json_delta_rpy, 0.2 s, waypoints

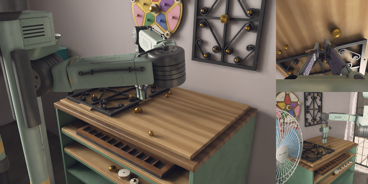R 646 -27 72, 0 0 -100, -96 28 0, 13. Base. Camera -136 -697 477, 70 62 -36, 66 -75 -2

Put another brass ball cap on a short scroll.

{"arm": {"position": {"x": -20.3, "y": 41.1, "z": 22.0}, "rotation": {"roll": -0.1, "pitch": 0.1, "yaw": 0.0}, "grip": 0.07}}
